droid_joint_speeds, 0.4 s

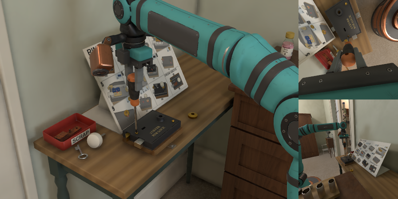R joints -13 6 82 0 92 -93, 698 152 223, 0 0 -100, -96 -28 0, 31. Base. Camera -200 497 725, 79 -35 -50, -40 -92 1

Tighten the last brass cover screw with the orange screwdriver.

[0.02, 0.01, -0.01, 0.02, 0.01, 2.01, 1.00, 0.000, 0.000, 0.000]
